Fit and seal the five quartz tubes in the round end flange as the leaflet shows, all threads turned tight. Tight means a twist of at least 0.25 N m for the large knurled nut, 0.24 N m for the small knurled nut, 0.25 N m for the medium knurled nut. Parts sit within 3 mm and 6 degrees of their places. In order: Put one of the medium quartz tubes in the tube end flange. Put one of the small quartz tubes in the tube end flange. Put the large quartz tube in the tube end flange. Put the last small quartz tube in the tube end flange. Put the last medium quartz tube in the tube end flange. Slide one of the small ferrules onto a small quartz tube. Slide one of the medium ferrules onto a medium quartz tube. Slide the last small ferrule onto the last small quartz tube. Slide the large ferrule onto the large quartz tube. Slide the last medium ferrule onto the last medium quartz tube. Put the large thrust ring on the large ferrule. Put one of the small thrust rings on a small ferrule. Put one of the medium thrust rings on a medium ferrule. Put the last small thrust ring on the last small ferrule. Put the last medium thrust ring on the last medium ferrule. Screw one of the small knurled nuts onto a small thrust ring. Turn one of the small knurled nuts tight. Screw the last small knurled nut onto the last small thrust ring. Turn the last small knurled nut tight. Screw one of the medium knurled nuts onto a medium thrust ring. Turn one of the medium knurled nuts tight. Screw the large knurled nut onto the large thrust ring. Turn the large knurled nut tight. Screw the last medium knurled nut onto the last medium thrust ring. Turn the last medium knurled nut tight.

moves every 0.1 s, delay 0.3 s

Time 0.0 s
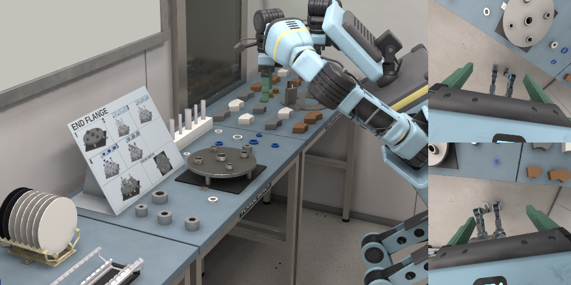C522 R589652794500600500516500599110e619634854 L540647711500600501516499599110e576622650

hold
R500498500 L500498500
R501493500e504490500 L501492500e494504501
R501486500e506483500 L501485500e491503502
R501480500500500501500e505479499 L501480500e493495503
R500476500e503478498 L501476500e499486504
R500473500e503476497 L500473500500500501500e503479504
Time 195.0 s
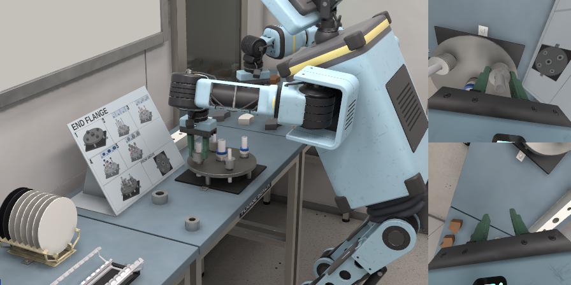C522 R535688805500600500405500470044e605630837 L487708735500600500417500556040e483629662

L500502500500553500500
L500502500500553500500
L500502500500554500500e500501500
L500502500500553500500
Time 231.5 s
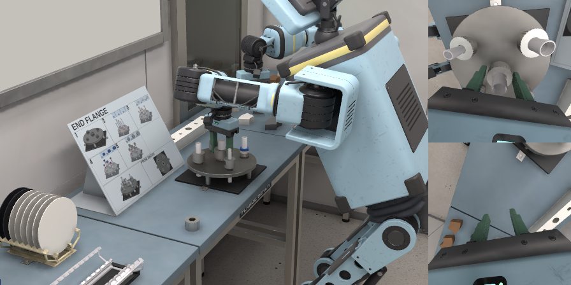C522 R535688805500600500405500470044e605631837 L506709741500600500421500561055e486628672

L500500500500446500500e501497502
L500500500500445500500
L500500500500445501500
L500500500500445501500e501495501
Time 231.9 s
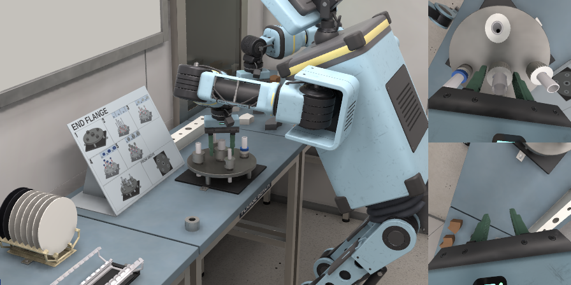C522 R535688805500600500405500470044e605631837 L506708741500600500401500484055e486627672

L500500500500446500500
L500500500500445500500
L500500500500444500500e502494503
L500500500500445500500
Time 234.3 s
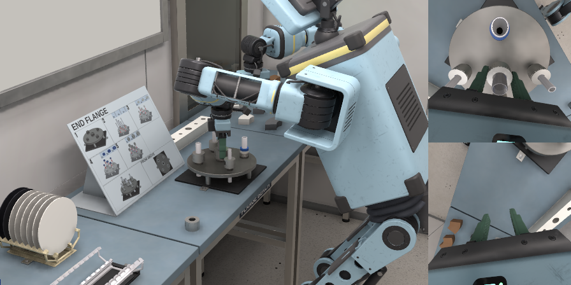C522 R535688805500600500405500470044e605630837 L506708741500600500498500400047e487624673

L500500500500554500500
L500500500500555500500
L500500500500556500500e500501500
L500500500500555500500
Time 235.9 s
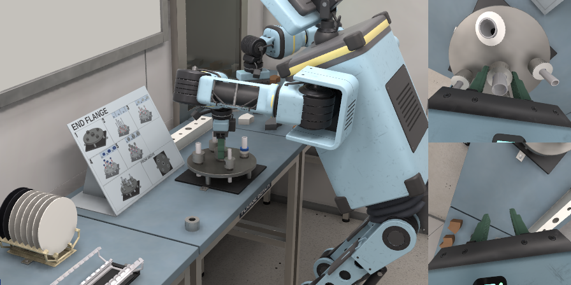C522 R535688805500600500405500470044e605631837 L506709741500600500517500599047e486630671

L500500500499556500500
L500500500500556500500e500499500
L500500500500551500500
L500500500500532500500
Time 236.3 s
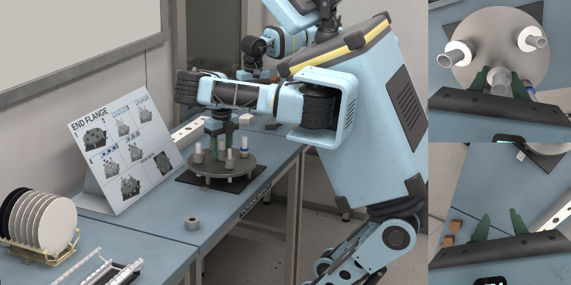C522 R535688805500600500405500470044e605630837 L506709741500600500584500555047e486630671

hold
L500500500500502500500
hold
hold
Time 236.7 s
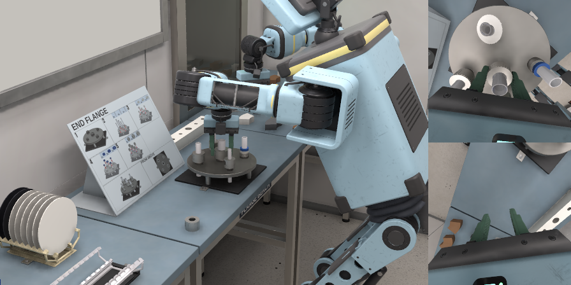C522 R535688805500600500405500470044e605631837 L506709741500600500599500489047e486630671

L500500500500500500510
L500500500500500500508
hold
hold
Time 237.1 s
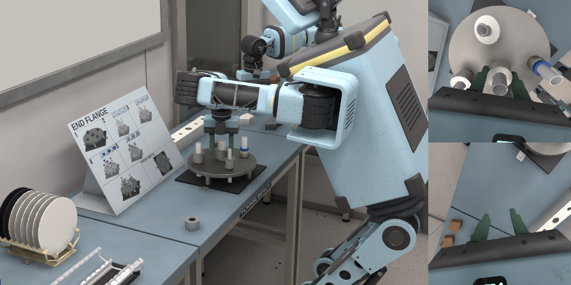C522 R535688805500600500405500470044e605630837 L506709741500600500599500487047e486630671

L500500500500496500500
L500500500500478500500
L500500500500458500500
L500500500500448500500e501497502
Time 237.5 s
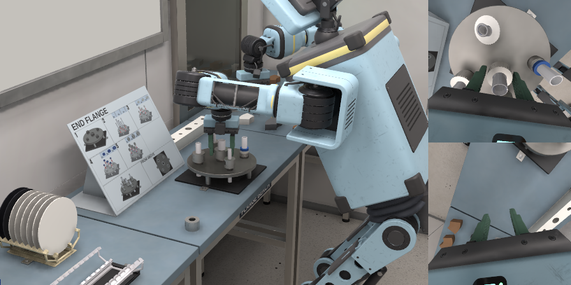C522 R535688805500600500405500470044e605630837 L506709741500600500599500487055e486630671

L500500500500446500500
L500500500500446500500
L500501500500446500500
L500500500500446500500e501497503
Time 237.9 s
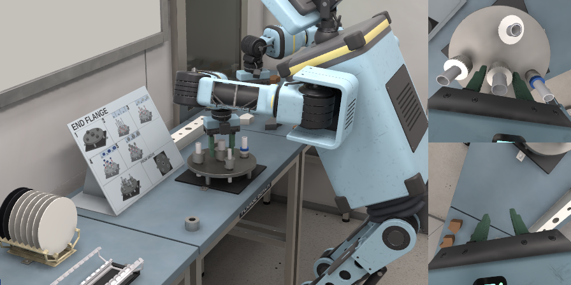C522 R535688805500600500405500470044e605630837 L506709741500600500592500539055e486630671

L500500500500446500500
L500499500500447500500
L500499500500446500500
L500500500500447500500e501496502
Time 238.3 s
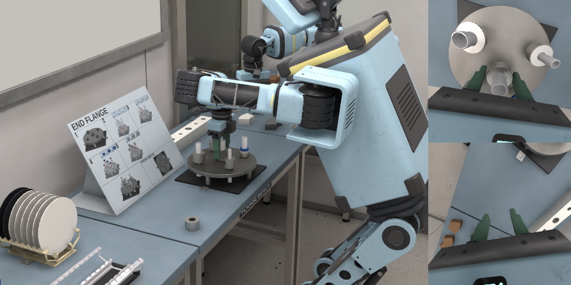C522 R535688805500600500405500470044e605630837 L506709741500600500535500594055e486629672

L500501500500447500500
L500500500500446500500
L500500500500446500500
L500500500500446500500
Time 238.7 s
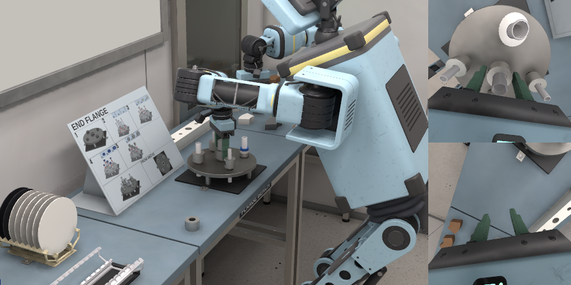C522 R535688805500600500405500470044e605631837 L506709741500600500458500591055e486628672

L500500500500446500500e501497502
L500500500500446500500
L500500500500446501500
L500500500500446501500e501494501
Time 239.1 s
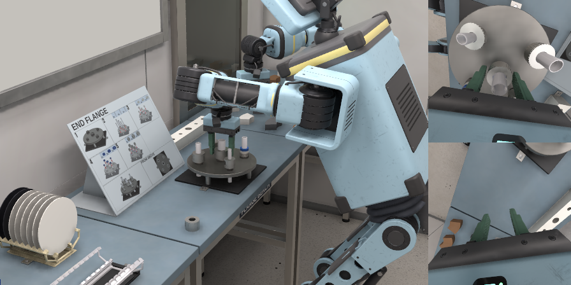C522 R535688805500600500405500470044e605631837 L506709741500600500405500532055e486628672

L500500500500447500500
L500500500500447500500
L500500500500446500500
L500500500500446500500e501495501
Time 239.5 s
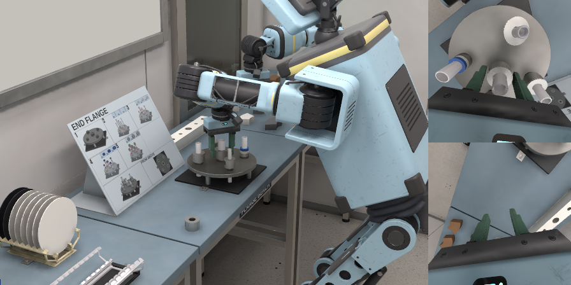C522 R535688805500600500405500470044e605631837 L506709741500600500411500454055e486626673

L500500500500447500500
L500500500500446500500
L500500500500450500500
L500500500500469500500
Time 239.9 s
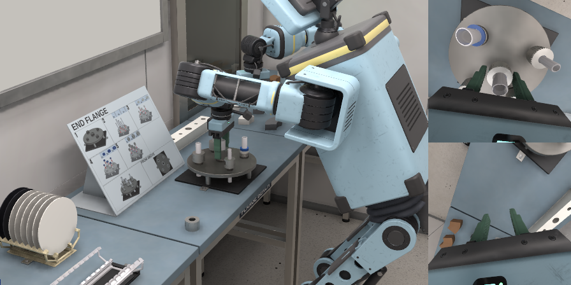C522 R535688805500600500405500470044e605630837 L506709741500600500472500404055e487625673

L500500500500489500500
hold
L500500500500500500485
hold
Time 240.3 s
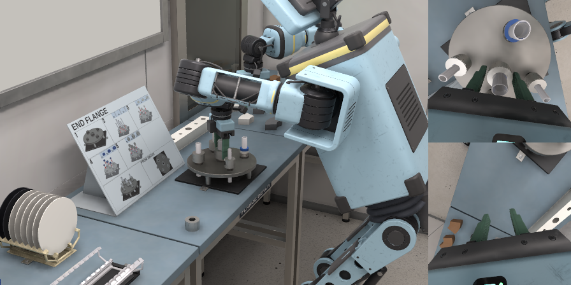C522 R535688805500600500405500470044e605630837 L506709741500600500537500407055e487624673

hold
hold
L500500500500504500500
L500500500500523500492e501498502
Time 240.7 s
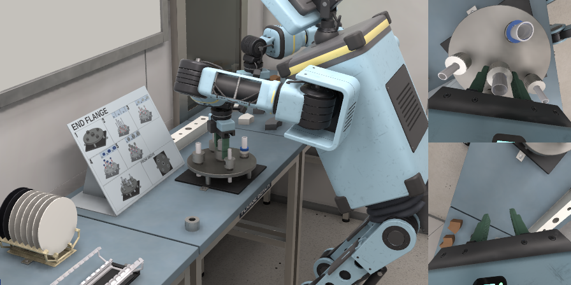C522 R535688805500600500405500470044e605630837 L506709741500600500539500408047e487624673

L500500500500543500500
L500500500500552500500
L500500500500553500500
L500500500500553500500
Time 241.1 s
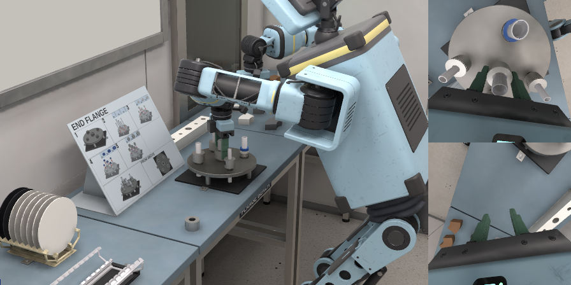C522 R535688805500600500405500470044e605631837 L506709741500600500526500403047e487624673

L500500500500554500500
L500500500500553500500
L500500500500554500500e500500500
L500500500500554500500
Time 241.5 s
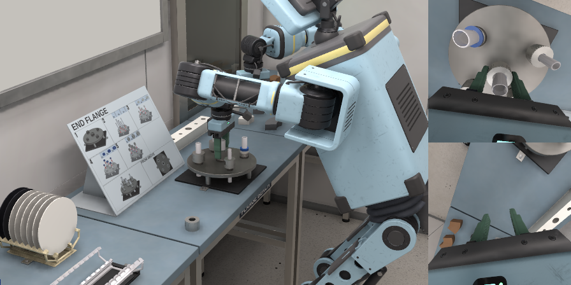C522 R535688805500600500405500470044e605631837 L506709741500600500449500414047e487626673

L500500500500554500500
L500500500500554500500
L500500500500554500500
L500500500500554500500
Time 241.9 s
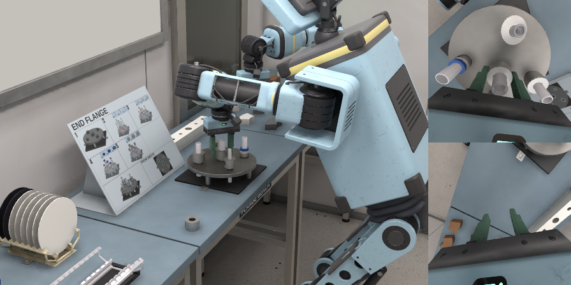C522 R535688805500600500405500470044e605631837 L506709741500600500403500476047e486627672

L500500500500554500500e500500500
L500500500500554500500
L500500500500554500500
L500500500500553500500
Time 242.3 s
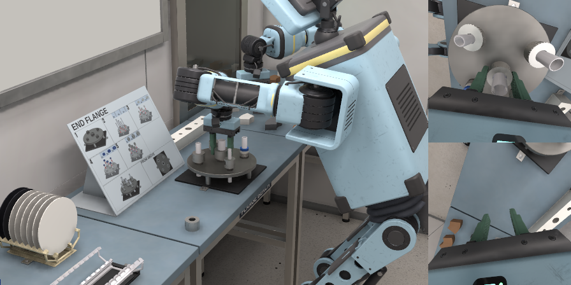C522 R535688805500600500405500470044e605631837 L506709741500600500416500553047e486629672

L500500500500553500500
L500500500500554500500e500500500
L500500500500554500500
L500500500500554500500
